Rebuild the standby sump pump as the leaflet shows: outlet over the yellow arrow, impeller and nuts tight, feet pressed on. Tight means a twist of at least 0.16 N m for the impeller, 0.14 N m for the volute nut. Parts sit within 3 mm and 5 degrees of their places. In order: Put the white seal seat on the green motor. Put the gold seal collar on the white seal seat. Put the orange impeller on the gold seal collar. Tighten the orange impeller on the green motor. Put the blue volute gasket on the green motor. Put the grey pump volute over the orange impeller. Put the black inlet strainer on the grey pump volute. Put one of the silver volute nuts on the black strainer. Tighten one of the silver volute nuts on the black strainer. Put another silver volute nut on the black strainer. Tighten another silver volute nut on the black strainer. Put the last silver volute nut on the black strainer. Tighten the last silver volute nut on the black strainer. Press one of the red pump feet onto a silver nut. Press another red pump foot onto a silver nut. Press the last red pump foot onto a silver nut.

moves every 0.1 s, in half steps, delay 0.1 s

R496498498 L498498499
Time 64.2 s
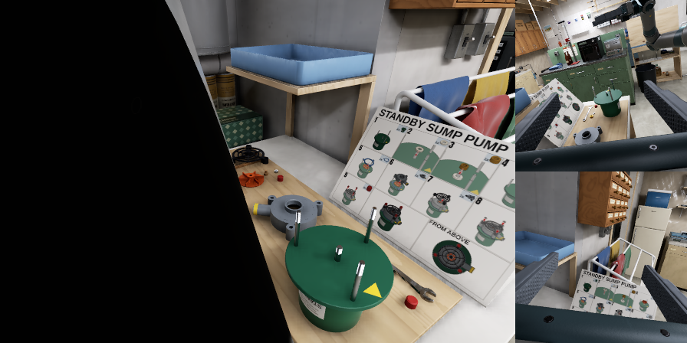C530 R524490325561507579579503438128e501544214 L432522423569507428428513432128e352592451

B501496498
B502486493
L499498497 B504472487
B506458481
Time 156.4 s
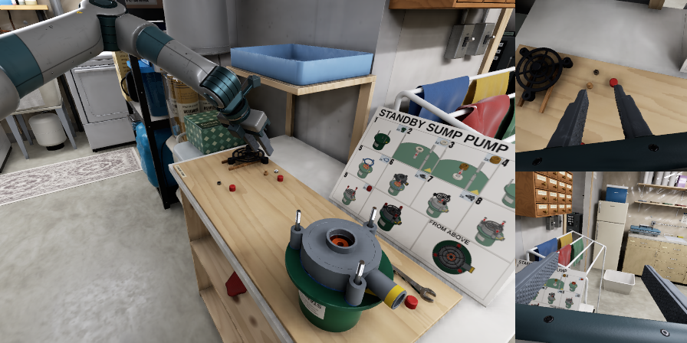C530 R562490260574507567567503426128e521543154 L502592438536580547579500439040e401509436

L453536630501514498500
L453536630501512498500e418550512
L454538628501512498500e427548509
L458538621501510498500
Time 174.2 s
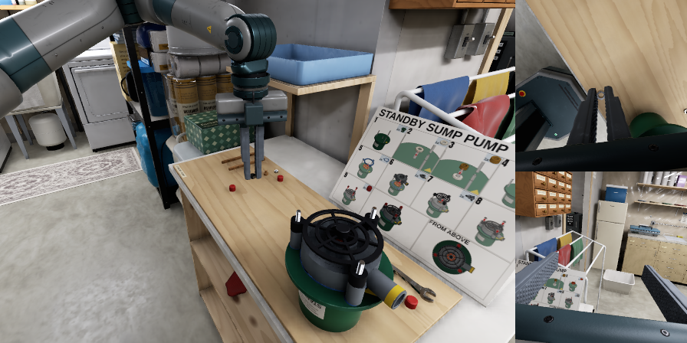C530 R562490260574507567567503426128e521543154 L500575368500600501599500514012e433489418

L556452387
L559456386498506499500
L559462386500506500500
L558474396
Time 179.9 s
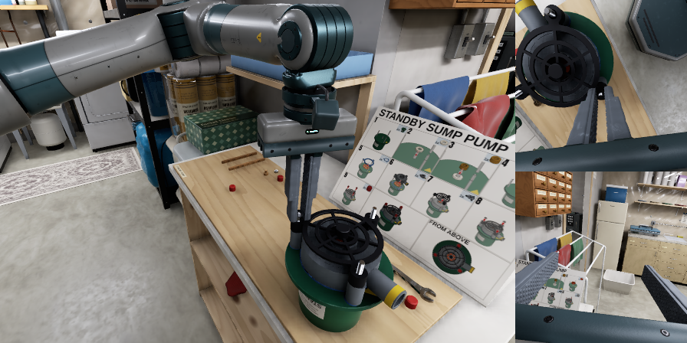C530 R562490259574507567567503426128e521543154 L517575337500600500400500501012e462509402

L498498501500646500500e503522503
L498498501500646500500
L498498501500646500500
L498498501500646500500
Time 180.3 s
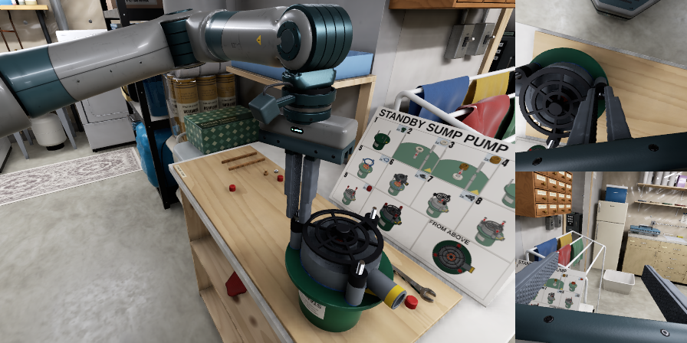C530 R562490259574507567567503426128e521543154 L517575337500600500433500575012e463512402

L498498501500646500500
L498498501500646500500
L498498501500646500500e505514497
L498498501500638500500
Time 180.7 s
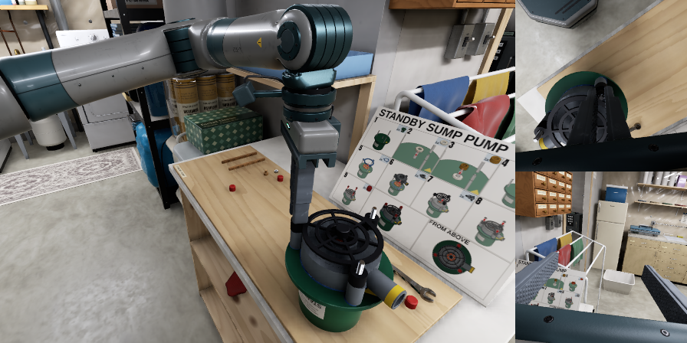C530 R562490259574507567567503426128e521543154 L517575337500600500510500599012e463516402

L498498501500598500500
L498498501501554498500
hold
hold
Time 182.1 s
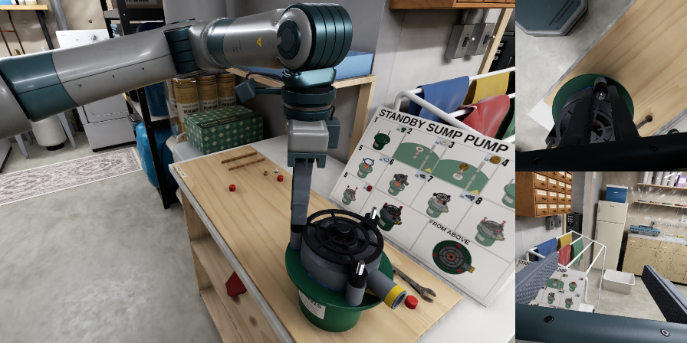C530 R562490259574507567567503426128e521543154 L517575337500600500490500599023e463515402

L498498499500354500500
L498498499500354500500
L496498499500354500500
L496498499500354500500
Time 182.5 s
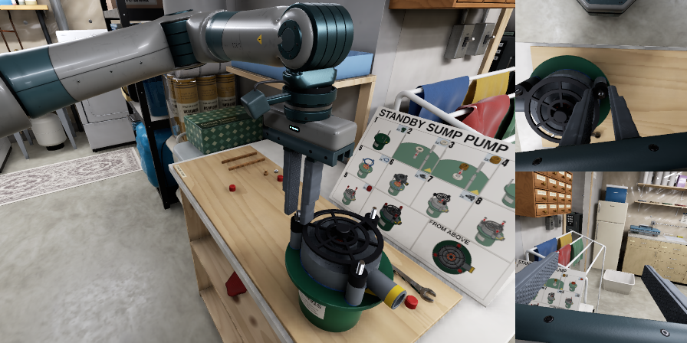C530 R562490259574507567567503426128e521543154 L517575337500600500420500560023e463511402

L498498501501354498500
L498498501501356498500
L496498501501356498500e494474498
L496498501498354499500
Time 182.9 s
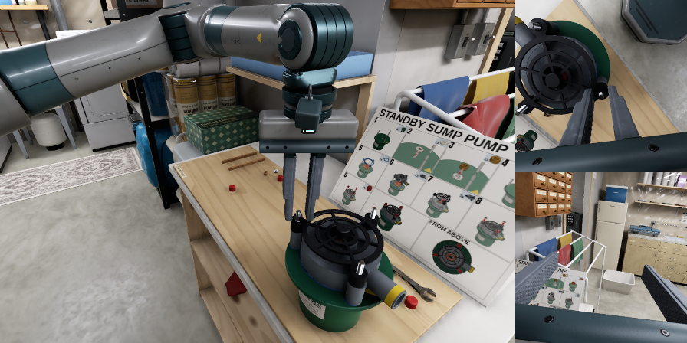C530 R562490260574507567567503426128e521543154 L517575337500600501402500481023e462508402

L498498501498354499500
L498498501498354499500
L498498501500354500500
L498498499500354500500e496468491
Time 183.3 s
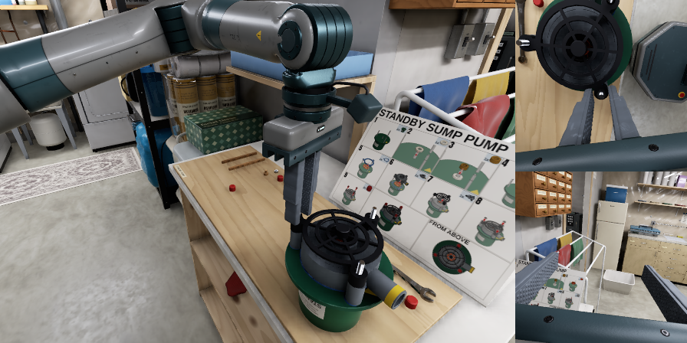C530 R562490260574507567567503426128e521543154 L517575337500600500448500415023e461503401

L498498499500354500500
L496498499501354498500
L496496501501356498500
L496498501500356500500
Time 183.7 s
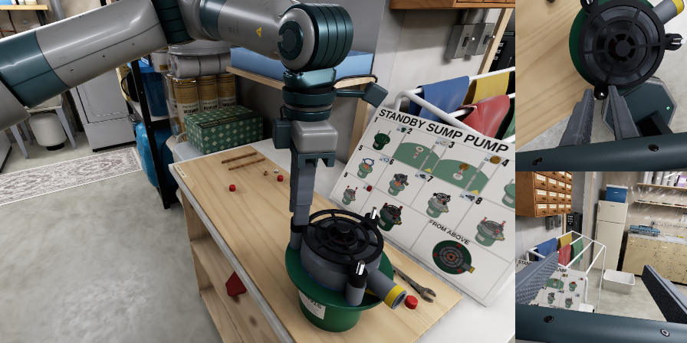C530 R562490259574507567567503426128e521543154 L517575337500600500528500404023e460498400

L498498501500354500500
L498498501500354500500e499464483
L498498501500354500500
L498500501500362500500
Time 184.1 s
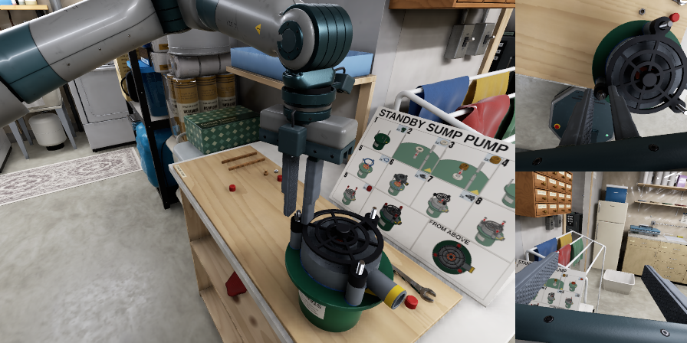C530 R562490259574507567567503426128e521543154 L517575337500600500590500456023e459492398

L498500501500400500500
L498500501500444500477
hold
L496498499500500500500
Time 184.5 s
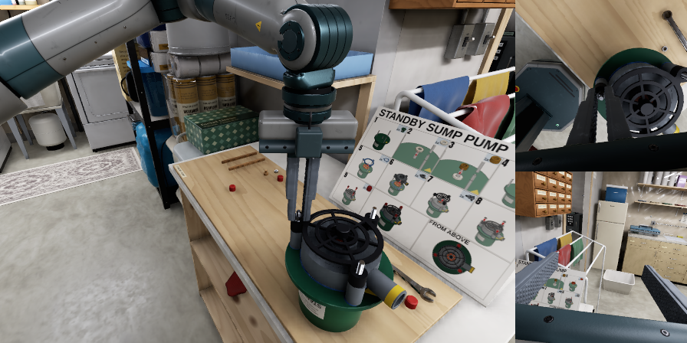C530 R562490259574507567567503426128e521543154 L517575337500600500600500499012e459489396

L498498499500528500500
L498498499500560500500
L498498499500596500500
L496498499500622500500
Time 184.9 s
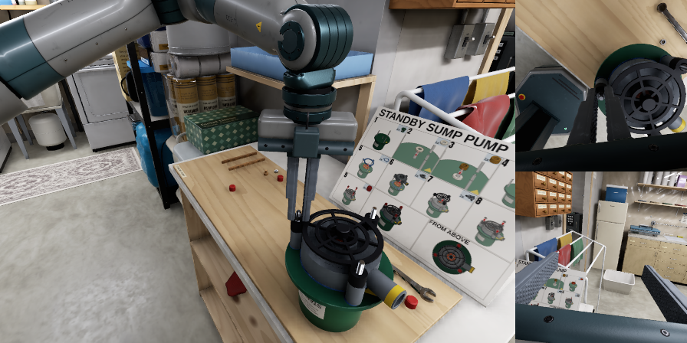C530 R562490260574507567567503426128e521543154 L517575337500600500596500472012e459491397

L496498499500638500500e507536512
L496498499498644499500
L496498501498644499500
L496498501498644499500
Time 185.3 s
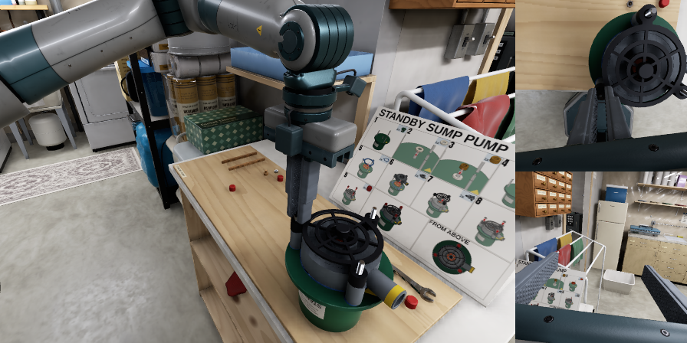C530 R563490259574507567567503426128e521543154 L517575337500600500547500412012e460497399

L496498501500646500500e506534508
L496498501500646500500
L496498501500646500500
L496498501500646500500
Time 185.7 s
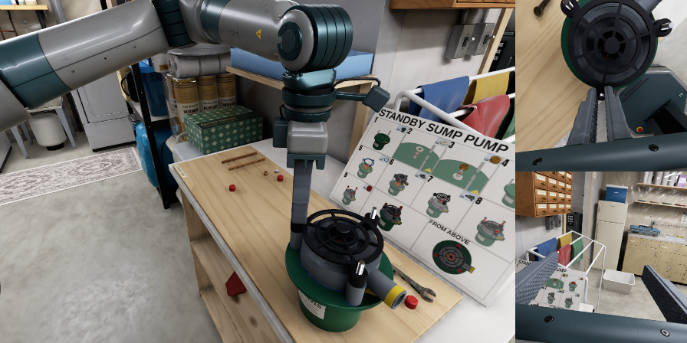C530 R562490259574507567567503426128e521543154 L517575337500600500467500406012e461502401

L496498501500646500500e508528502
L495498503500646500500
L495498503500644500500
L495498503500644500500
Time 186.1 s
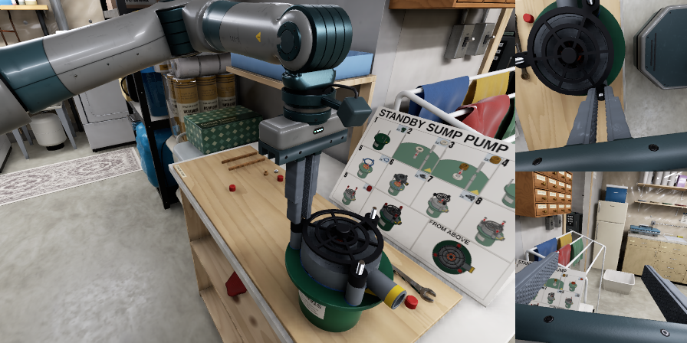C530 R562490259574507567567503426128e521543154 L517575337500600500408500461012e462507402

L497498503502646501500
L497498503502646501500e506522500
L497498503502646501500
L497498503500646500500
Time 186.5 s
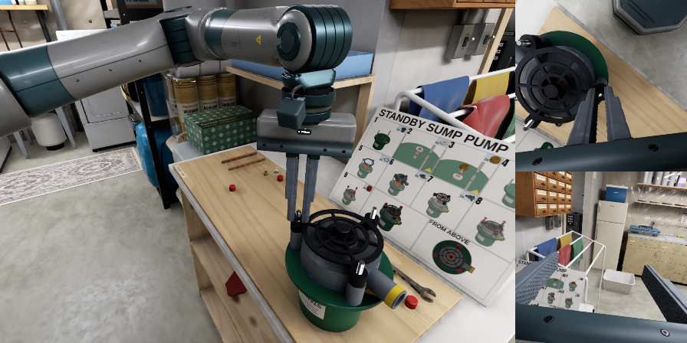C530 R562490259574507567567503426128e521543154 L517575337500600500409500541012e462511402

L497498503500646500500
L497498503500646500500
L497498503501644498500e505514497
L499498502501644498500
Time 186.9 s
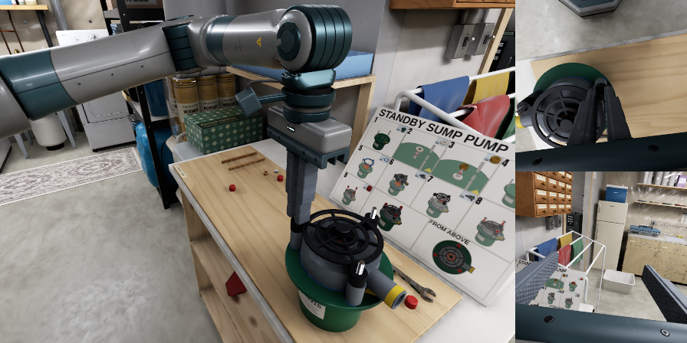C530 R562490259574507567567503426128e521543154 L517575337500600500469500595012e463515403

L499498502501646498500
L499498502501638498500
L499498502501600498500
hold
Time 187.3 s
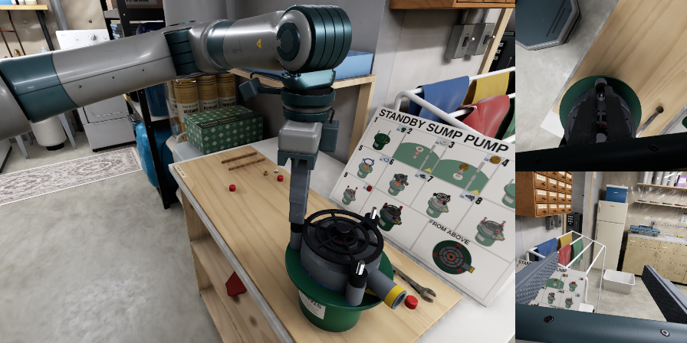C530 R562490260574507567567503426128e521543154 L517575337500600500544500590012e463517403

L498498501500520500500
hold
hold
hold
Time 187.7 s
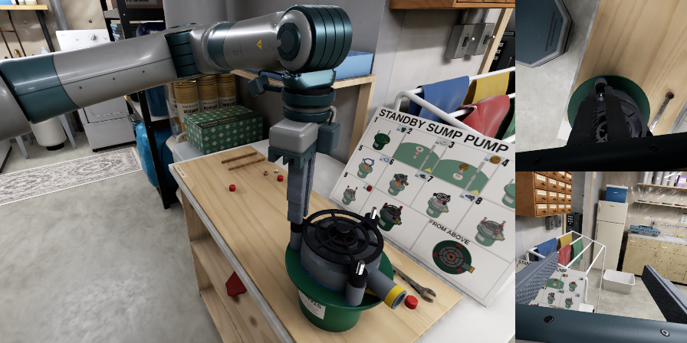C530 R562490259574507567567503426128e521543154 L517575337500600500552500585012e463517403

L498498501501470498511
L498496501501440498500
L498496499500402500500
L498496499500378500500e501482496
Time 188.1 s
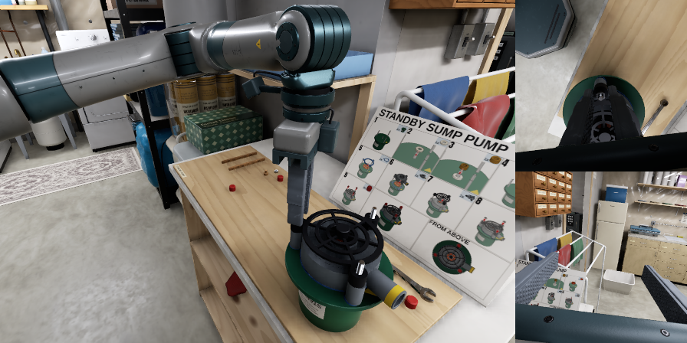C530 R562490260574507567567503426128e521543154 L517575337500600500528500596023e463517403

L498498499500362500500
L498498501500356500500
L496500499500356500500
L496498501500354500500e499480496
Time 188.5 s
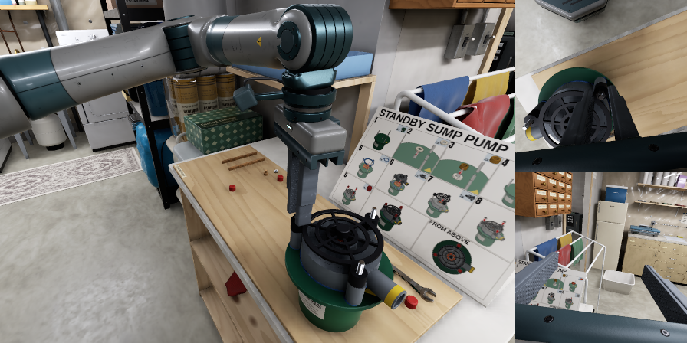C530 R562490259574507567567503426128e521543154 L517575337500600500451500587023e463513402

L498498501500354500500
L498498499498354499500
L498498499499354498500
L496498501501356498500e497476497
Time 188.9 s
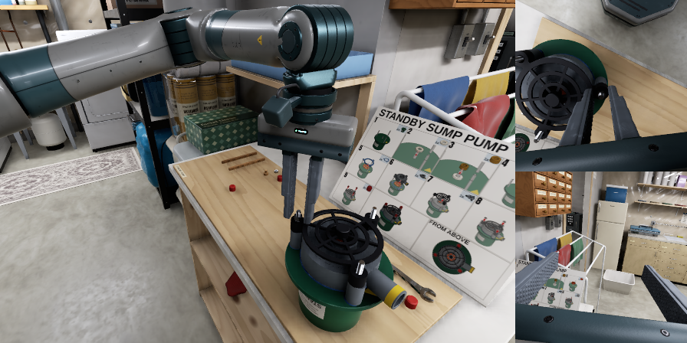C530 R562490259574507567567503426128e521543154 L517575337500600500402500522023e462510402

L496498501500356500500
L496498501500354500500
L498498499498354499500
L498498501501354498500e495472495
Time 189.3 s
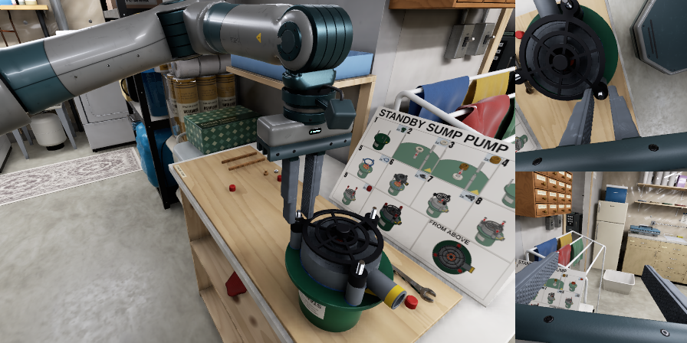C530 R562490259574507567567503426128e521543154 L517575337500600500418500443023e462506401

L498498501500354500500
L498498501500354500500
L498498499500354500500
L498498499501354498500
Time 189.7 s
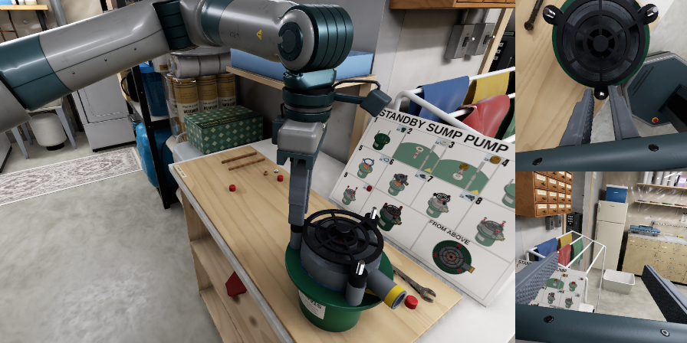C530 R562490259574507567567503426128e521543154 L517575337500600500487500401023e461501401

L498496501501354498500e497466489
L496498501501360498500
L496496501500386500500
L496498501500416500500
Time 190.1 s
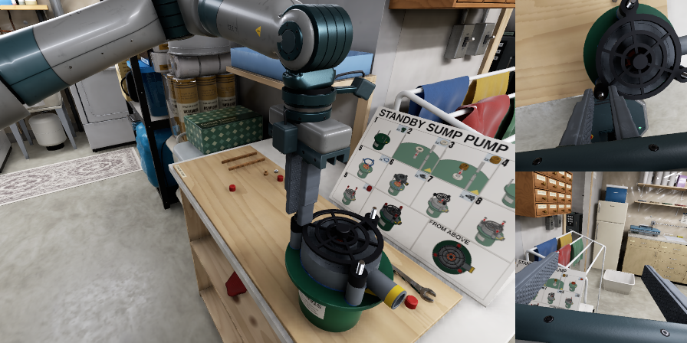C530 R562490259574507567567503426128e521543154 L517575337500600500561500421023e460496399

L498498501500438500500
L498500501500448500500
L498498499498452499500
L498498501500448500500
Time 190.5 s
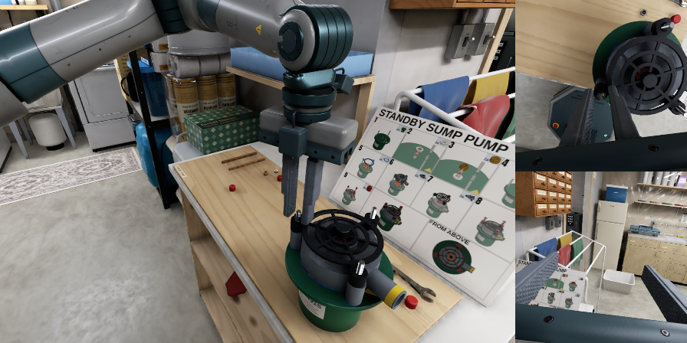C530 R562490260574507567567503426128e521543154 L517575337500600500584500445023e460494398

L498498501500422500500e499478489
L498500501500398500500
L498500499501414498500
L496500501500448500477
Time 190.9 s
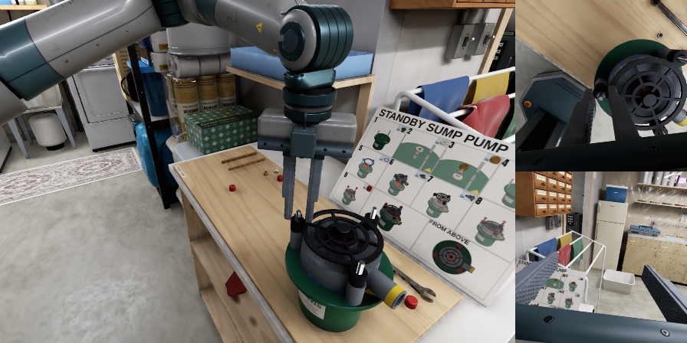C530 R562490259574507567567503426128e521543154 L517575337500600500600500490023e459490397

hold
L496498501500500500500
L498498501500528500500
L498498501500560500500
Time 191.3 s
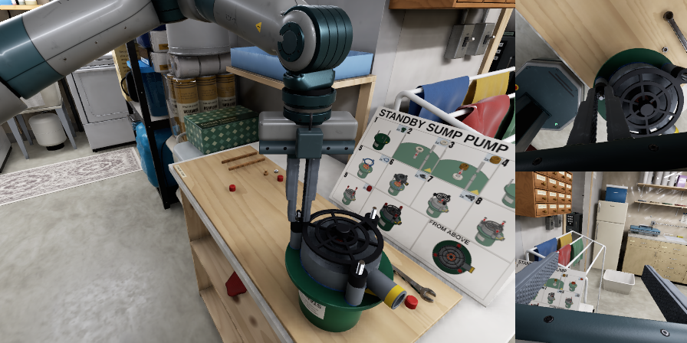C530 R562490259574507567567503426128e521543154 L517575337500600500600500495012e459489397

L498498501500596500500
L498498501500622500500
L498498501500636500500
L498498501500642500500
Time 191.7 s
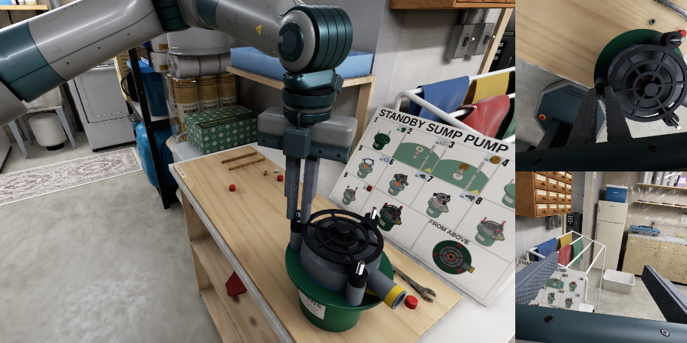C530 R562490260574507567567503426128e521543154 L517575337500600500579500438012e460494399

L498498501500644500500e506534510
L498498501500646500500
L498498501500646500500
L498498501500640500500
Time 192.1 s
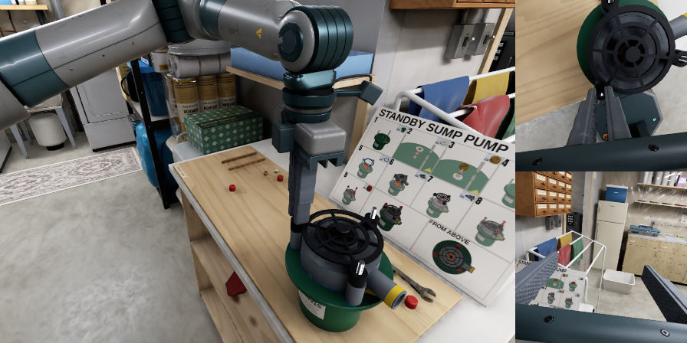C530 R562490259574507567567503426128e521543154 L517575337500600501508501400012e461500400

L498498501498614499500
L498498501498586499500
L498498501500562500500e502506501
L498498501500552500500
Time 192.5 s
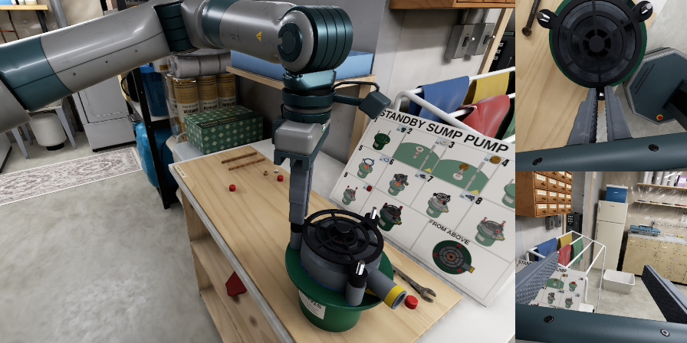C530 R562490259574507567567503426128e521543154 L517575337500600500453500412012e461504401

L498498501500548500500
L498498501500552500500
L498498501500578500500
L498498501500608500500
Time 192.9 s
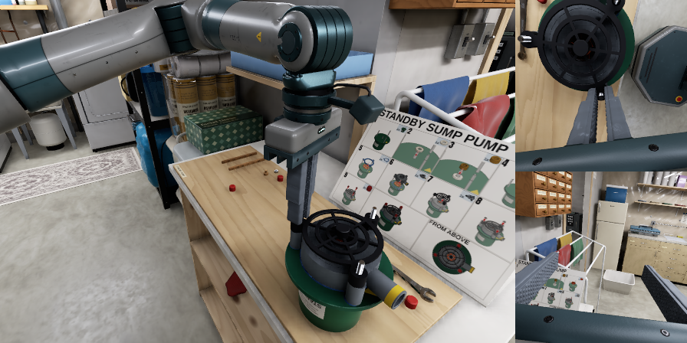C530 R562490259574507567567503426128e521543154 L517575337500600500428500431012e461505401

L498498501500632500500
L498498501500642500500
L498498501500646500500e506522500
L498498501500646500500
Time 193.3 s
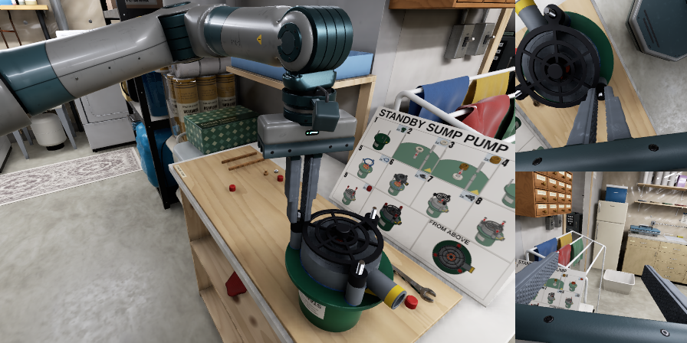C530 R562490259574507567567503426128e521543154 L517575337500600500400500501012e462509402

L498498501500646500500
L498498501500646500500
L498498501500646500500
L498498501500646500500
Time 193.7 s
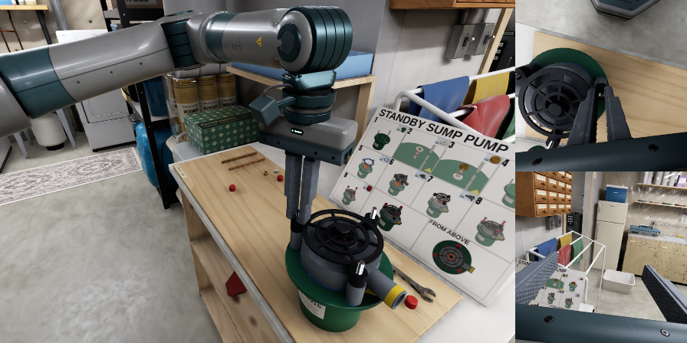C530 R562490259574507567567503426128e521543154 L517576337500600500433500575012e463513402

L498498501500646500500e504518499
L498498501500646500500
L498498501500646500500
L498498501501638498500
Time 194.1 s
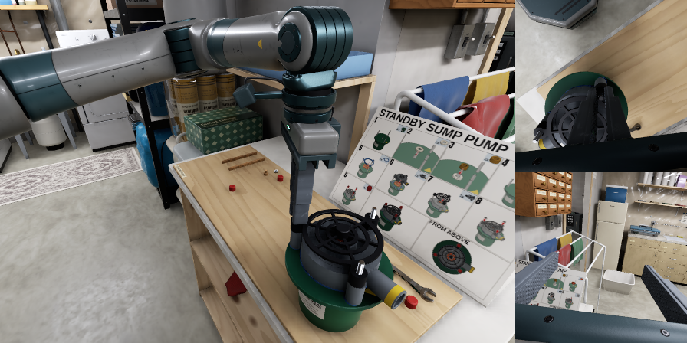C530 R562490259574507567567503426128e521543154 L517576337500600500510500599012e463516402

L498498501501598498500
L498498501500554500500
hold
hold
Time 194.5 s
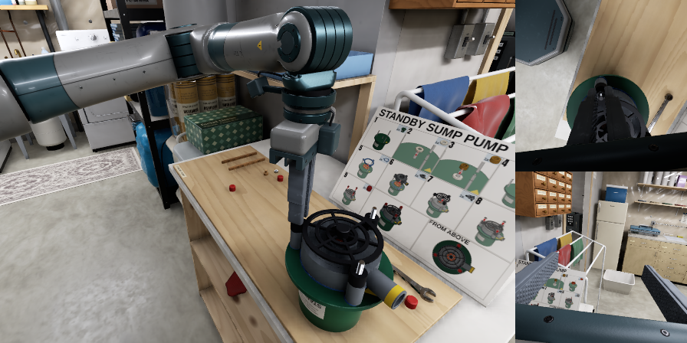C530 R562490259574507567567503426128e521543154 L517576337500600500551500586012e464518402

hold
hold
L498498501501472498511
L498496501501440498500e498486499
L496496501500402500500
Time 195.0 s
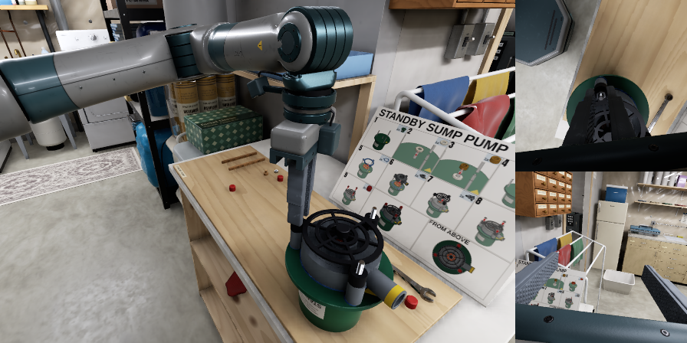C530 R562490260574507567567503426128e521543154 L517576337500600500541500591023e463517402

L496496499500378500500
L496498499500362500500
L498498499500356500500
L498498501498354499500
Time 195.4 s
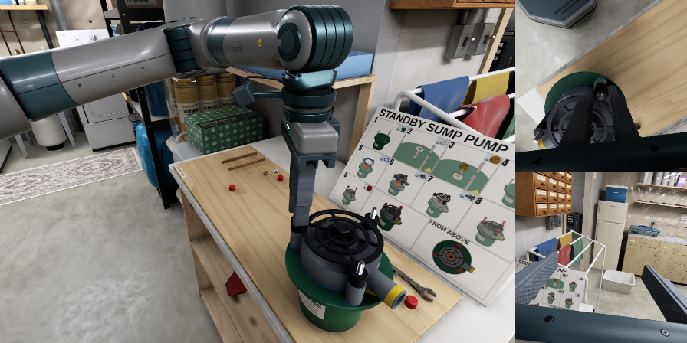C530 R562490259574507567567503426128e521543154 L517575337500600501470499595023e463514402

L498498501498354499500e496482501
L496498501500356500500
L496498499500356500500
L496498499500354500500
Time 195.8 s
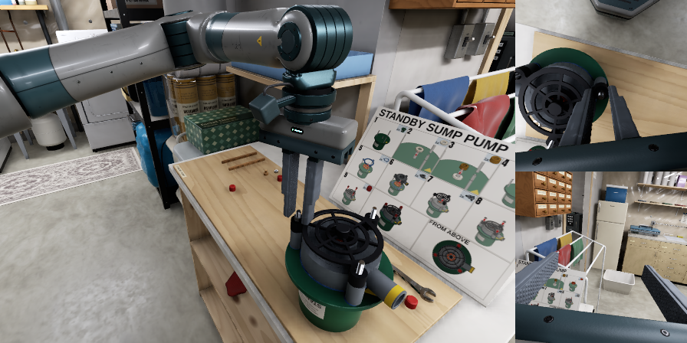C530 R562490260574507567567503426128e521543154 L517575337500600500409500542023e463511402

L498498501501354498500e497476497
L498498501501354498500
L498498501500354500500
L498498501500354500500
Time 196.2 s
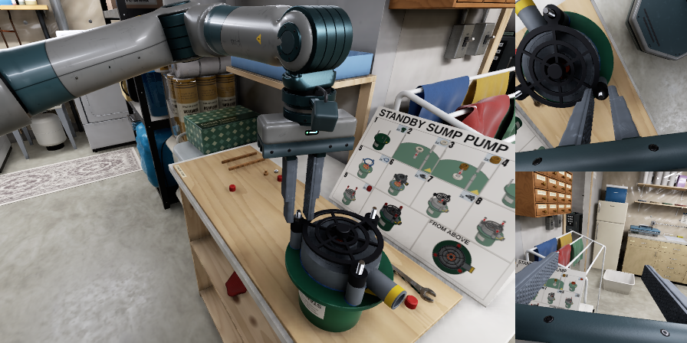C530 R562490260574507567567503426128e521543154 L517575337500600500408500461023e462507402

L498498501500354500500e498474493
L496498501501354498500
L496498499501354498500
L498498499501356498500
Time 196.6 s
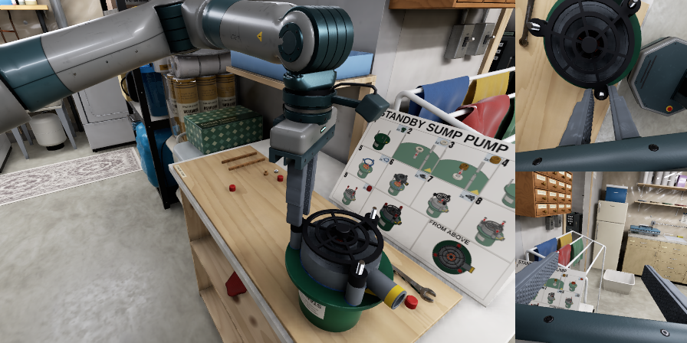C530 R562490260574507567567503426128e521543154 L517575337500600501467500406023e461502401

L498498501498356499500e496470491
L498498501498354499500
L498498501500354500500
L496498501500354500500
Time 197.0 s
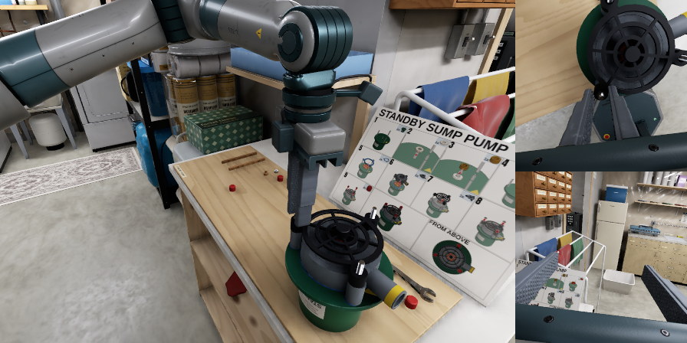C530 R562490260574507567567503426128e521543154 L517575337500600500547500412023e460497400

L498498499500354500500
L498498501501354498500
L498498501500362500500
L498498501500400500500
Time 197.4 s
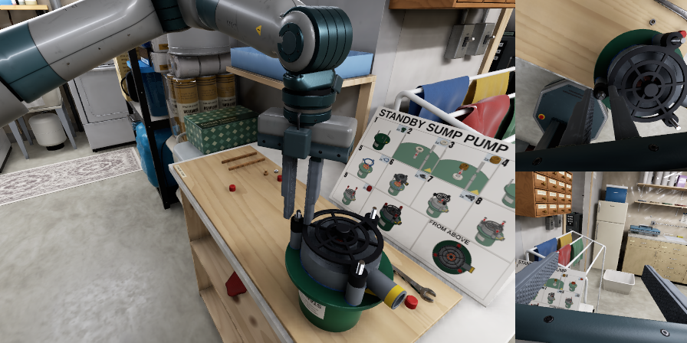C530 R562490259574507567567503426128e521543154 L517575337500600500597500475023e459492398

L496500501500444500477
hold
L496498501500502500500
L498498501500530500500
